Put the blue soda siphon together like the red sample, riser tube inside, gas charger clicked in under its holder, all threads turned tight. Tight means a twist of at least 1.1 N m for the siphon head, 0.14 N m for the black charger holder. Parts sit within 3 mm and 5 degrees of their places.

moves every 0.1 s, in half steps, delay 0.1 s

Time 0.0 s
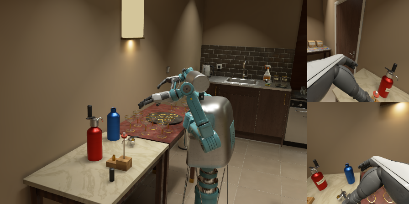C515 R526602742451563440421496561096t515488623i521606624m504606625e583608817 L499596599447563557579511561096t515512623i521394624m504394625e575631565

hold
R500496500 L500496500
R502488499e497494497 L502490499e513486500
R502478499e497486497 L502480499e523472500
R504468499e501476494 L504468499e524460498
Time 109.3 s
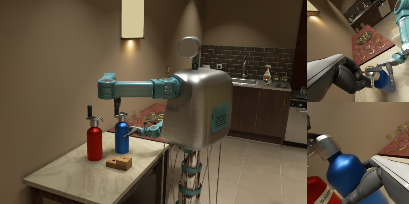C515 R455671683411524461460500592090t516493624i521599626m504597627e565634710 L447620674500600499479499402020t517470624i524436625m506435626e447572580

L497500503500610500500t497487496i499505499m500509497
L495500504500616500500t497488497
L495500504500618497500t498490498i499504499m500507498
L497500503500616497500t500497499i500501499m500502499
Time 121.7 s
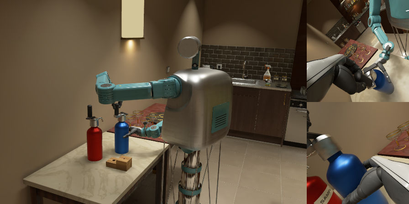C515 R455671683411524461460500592090t516493624i521599626m504597627e564633710 L446620675500600500447500415023t515474624i524435625m507436625e446579587

Rt498536502m500482499 Lt504464485i497517494m499514493
L500500500500508500500t504467486
L500500503500532500500t504467487i498518494m499514494
L500500503500556500500t504469487
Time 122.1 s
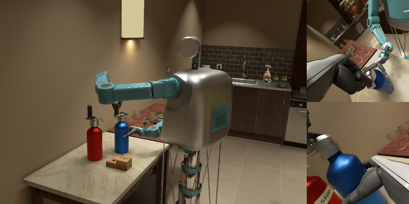C515 R455671683411524461460500592090t516493624i521599626m504597627e564633710 L446621675500600500443500418019t515471624i523435625m506437624e446579588

L500500503499566498500t502471489i498516494m500512495e496498562
L501500502499568498500t499474490i497515495m500509496
L501500502500568500500t495477492i498513496m500506497
L502500499500562500500t493480493m500505498
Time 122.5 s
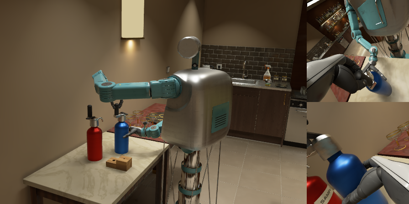C515 R455671683411524461460500592090t516493624i522599626m505597627e564634710 L446620675500600500413500451018t522470624i524435626m505440624e445579599

L502500499500538500500t490482494i499513496m501504499
Lt487483494i498513496m501503499
L500500497498504501500t488483494i499512496m501502499
Lt492485495i499513496m501501499
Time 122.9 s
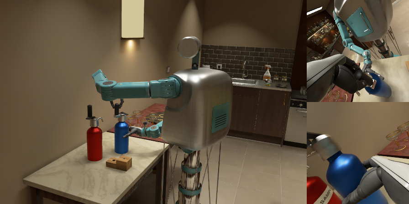C515 R455671683411524462461500592090t516493624i522599626m505597627e564634710 L446620675500600501404501471018t518470624i524433626m506441624e445580607

Lt494487496
Lt500495499i499506499m500501500
Lt507502501i499499501m499499501
Lt506503500i499498500m499498500
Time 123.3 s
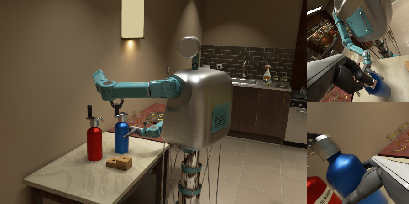C515 R455671683411524461460499592090t515493624i522599626m505597627e564634710 L446620675500600500404500472017t512469623i524433626m506441623e445580607

Lt505503500i500498500m500497500
Rt500536502i498480503 Lt503503500i500498499m500497500
Lt502503500i500497499m500496500
Lt501503500i500497500m500496500
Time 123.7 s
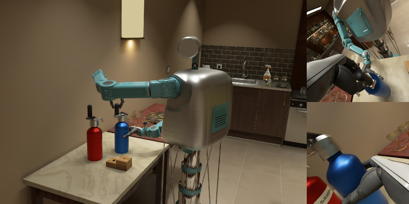C515 R455671683411524461460500592091t516493624i522600626m505597627e564633710 L446620675500600500404500472024t518473624i524430626m506438624e445580607

Lt500501500i500499500m500497500
hold
hold
L498500501500460500500m500501500
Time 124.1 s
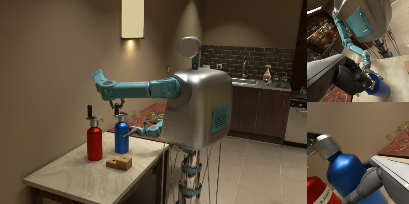C515 R455671683411524461460500592091t517493624i521600626m505597627e564633710 L446620675500600500404500472028t518475624i524429625m505434624e445580607

L498500501500420500500t497500501i500503500m501498502e496498421
L497500497500400500500t497498500i500502500m501498501
L499500498502406499500t499490498i499505499m500503499
L501500502502440499500t499500500i500502500m500499500
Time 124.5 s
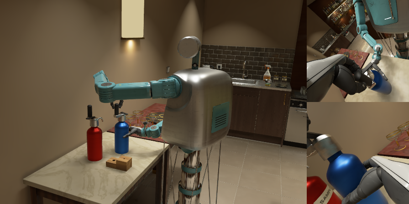C515 R455671683411524461460500592091t517493624i521600626m504597627e564633710 L446620675500600499432499427027t515474624i524431625m506432625e445579595

L501500502502476499500m500499501
Lt500503501
Li500502500m500502500
Li500505500m500505500
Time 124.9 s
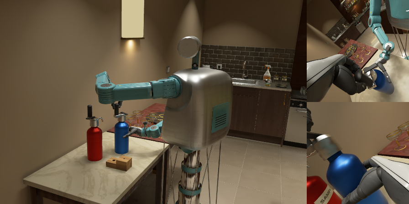C515 R455671683411524461460500592091t517493624i521600626m504597627e564633710 L446620675500600500447500415028t515475624i524433625m506432626e446579588

L500500500t501489498i499505499m500505499
Lt503475493i499510497m500510496
Lt504464485i498516494m499514493
Li498517494
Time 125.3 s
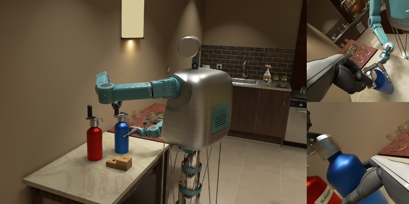C515 R455671683411524461460500592091t517493624i521600626m504597627e564633710 L446620675500600500446500416019t515471624i524435625m506438624e446579588

L501500502500504500500t504469487i497518494
L501500502500526500500t503472489m500510496
L500500503500552500500t503474491i497516495m501509497
L500502503500566500500t501478492i498514495m501506497
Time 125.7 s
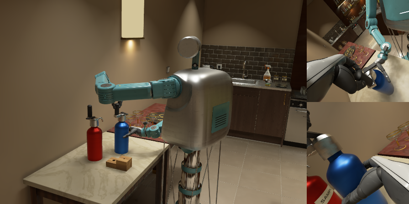C515 R455671682411524461460500592091t517493624i521600626m505597627e564633710 L446620675500600500437500422018t517470624i524434626m505440624e445579589

L501502502498568501500t497481494i498512497m501503499e499498562
L503502500498568501500t493484495i498511497m501500500
L502500499500564500500t490486496m500498501
L500500500500542500500t495488496i499511497m500498501
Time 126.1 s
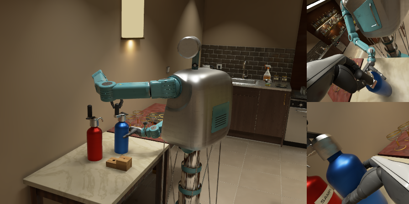C515 R455671682411524461460499592091t516493624i522600626m505597627e564633710 L446620676500600500409500459016t517469624i524433626m506442623e445580602

L499502498498518501500t500490497i499514496m500502499
Lt503493499
L499500496t505494499i499511497m500502499
Lt505494499i499508498
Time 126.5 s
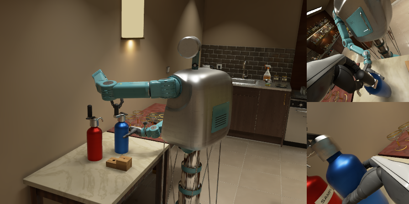C515 R455671682411524461460499592091t515493624i522600626m505597627e564633710 L446620676500600500404500472010t511465623i524437625m506443623e446580608

Lt502497499i499504499
Lt499499500i499500500
Lt499501500i500499500m500499500
Lt500501500i500499500m500497501
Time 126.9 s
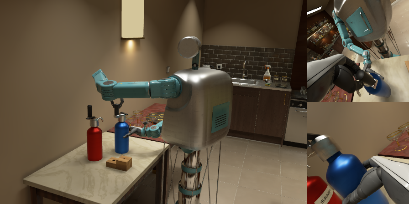C515 R455671683411524461460499592091t515493624i522600626m505597627e564633710 L446620676500600500404500472012t510466623i523435626m506443623e446580608

Lt501502499i500498499m500497500
Lt502503500i500498499m500496500
Lt504507501i500496500m500493501
Lt506508501i500496500m500492502
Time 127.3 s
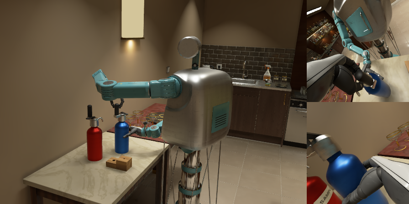C515 R455671683411524461460499592091t516493624i522600626m505597627e564633710 L446620676500600500404500472019t510469623i524432625m506439623e446580608

Lt506507501m500492502
Lt503503501i500501500m500494502
Lt500500501m500497501
Lm501500500
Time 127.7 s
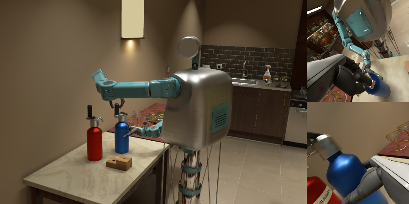C515 R455671683411524461460500592091t517493624i521600626m505597627e564633710 L446620675500600500404500472032t516477624i524430625m506430626e445580607

Lm500501500
hold
hold
L499500498500460500500
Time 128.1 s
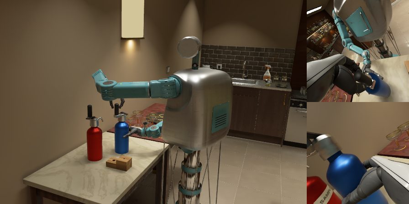C515 R455671683411524461460500592091t517493624i521600626m505597627e564633710 L446620675500600500404500472030t515476625i524431625m506430626e446580607

L500500497500420500500t500499500i500501500m500502500e495498417
L501500494500402500500
L502500496502406499500i500501500
L503500500502438499500
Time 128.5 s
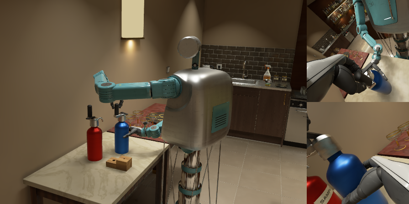C515 R455671683411524461460500592091t517493624i521600626m505597627e564633710 L446620675499600499432499427028t515475625i524432625m506432626e445579595

hold
hold
Lt500496500i500502500m500503500
Lt500494500i500504500m500506500
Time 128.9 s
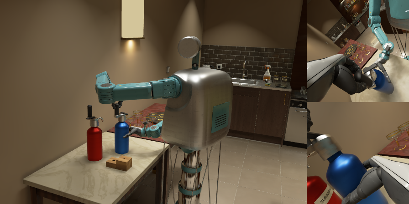C515 R455671683411524461460500592091t517493624i521600626m505597627e564633710 L446620675500600500446500416028t515475625i524432625m506432626e446579588

Lt500499500i500504500
Lt500497499i500499500m500501499
Lt501485495i499505498m500505497
Lt503474492i499510497m500509496
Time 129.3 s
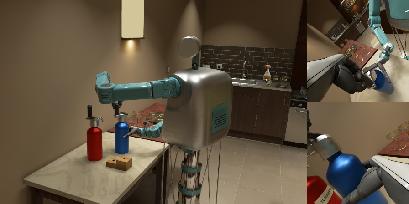C515 R455671683411524461460500592091t517493624i521600626m505597627e564633710 L446620675500600500446500416023t515473625i524434625m506436625e446579588

L498500501500504500500t503470489i498513496m499512495
L500500503500526500500t504469488i498514495m499513494
L501500502500550500500t503471488
L500500503500564500500t502473489m500511495e497500557
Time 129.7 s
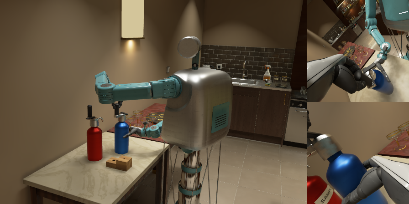C515 R455671682411524461460500592091t517493624i521600626m505597627e564633710 L446620675500600500437500423019t517470624i523434625m506438624e445579589

L500500503500568500500t500474490i498514496m500510496
L501500502500570500500t497475491
L503500500500566500500t493476491m500508497
L503500500500542500500t490477491m501506497
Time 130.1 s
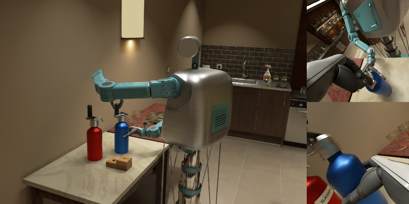C515 R455671682411524461460500592091t517493624i521600626m505597627e564633710 L446620675500600500409500460017t525469624i523433625m505440624e445580601

L502500499498518501500t487479492m501504498
Lt489481493i500514496m501503498
Lt492482494i500512497m500502499
Lt492483494
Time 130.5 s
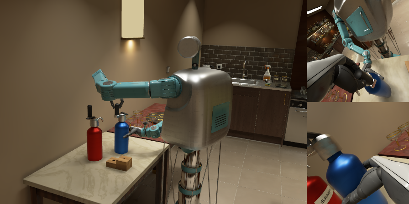C515 R455671682411524461460499592091t516493624i522600626m505597627e564633709 L446620675500600500404500471017t518469624i523432626m506441624e445580607

L502500499500494500500t501493498i499506499m500501500
L500500497500478500500t509504501i499499500m500499500
L499500496500474500500t509506502m500498501
Lt509505501i500497500m500497500
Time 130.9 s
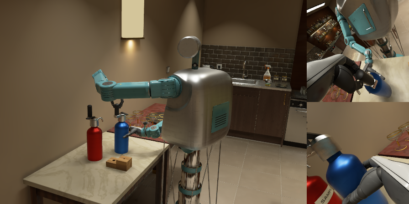C515 R455671682411524461460499591091t515493624i522600626m505597627e564633710 L446620675500600500407500462014t512466623i523433625m506442623e445580605

L499502498t505503500i500497500m500497500
Lt504502500i500497500m500497500
Lt501506500i500495500m500491501
Lt499507501i500498500m500489502
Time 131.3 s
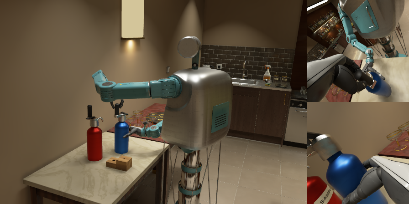C515 R455671683411524461460499592091t516493624i522600626m505597627e564633710 L446620675500600500409500459024t518472624i523429626m506438623e445580603

Lt497505501i501501500m500489502
Lt497502500m500496501
R505504496t499518503i500489502m500491500 Lt498504500i500497500m500496500
R503500497t501500500i500499500m500499500
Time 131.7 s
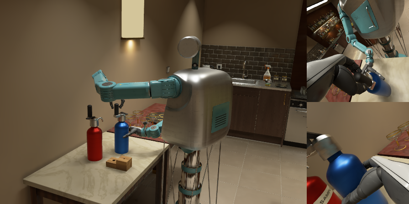C515 R455671683411524461460500592091t517493624i521600626m505597627e564633710 L446620675500600500409500459035t516478624i524428626m506427625e445580603

R503498497t500499500i500501500m500501500 L500486500i500497500e499486498
Rt500499500i500501500m500501500 L500464500
R513494503t500499500i500501500m500501500 L506442495
R529488510t501500500m500502500 L514432486
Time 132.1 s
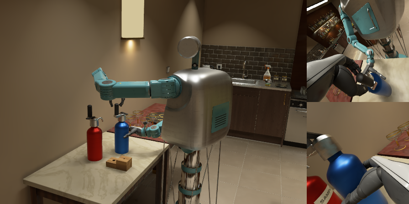C515 R455671683411524461460500592096t516488623i521604625m505600627e564633710 L446616675500600500409500459042t515481624i524425626m506424625e445578603

R546484519t501499500m500503501 L527436470
R560478526m500503500 L543450455
R567474529t499499499i500502499m500503499e559498558 L550464450
R571474530t499500500m500503498e559492558 L545472454
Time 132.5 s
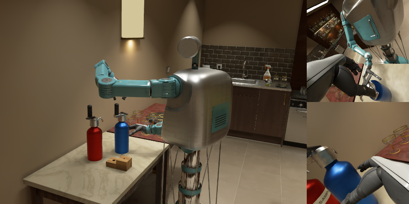C515 R465667687411525461460500592096t517488623i521603625m505603627e573634718 L453604668499600500409500459042t515481624i524425626m506424625e445574597

R565476530i500503499 L531480468499500498500
R557478526t499500500 L516492485
R539484517 L505500496
R518492509
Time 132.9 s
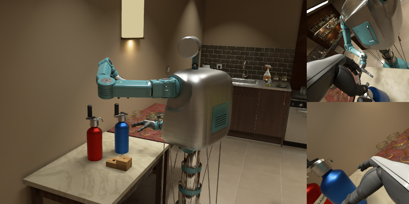C515 R478662693411525461460500592096t516488623i521605625m505606625e584633728 L458600662500600500409500459042t515481624i524425626m506424625e445573590

Rm500501500
hold
hold
hold
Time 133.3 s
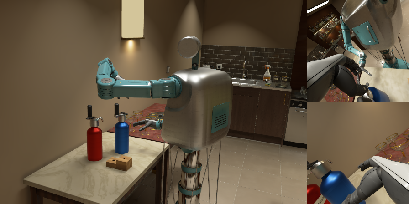C515 R479661693411524461460500592096t515488623i521605624m505606625e587632730 L458601662500600500409500459042t515481624i524425626m506424625e445573590

hold
hold
hold
hold
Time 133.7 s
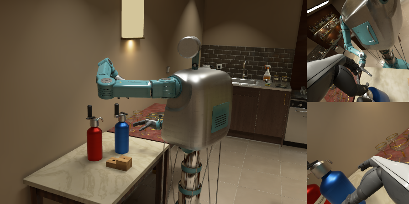C515 R479662693411524461460500592096t515488623i521605624m505606625e587632730 L458601662500600500409500459042t515481624i524425626m506424625e445573590

hold
hold
hold
hold
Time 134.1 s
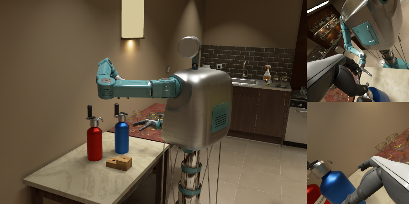C515 R479662693411524461460500592096t515488623i521605624m505606625e587632730 L458601662500600500409500459042t515481624i524425626m506424625e445573590

done
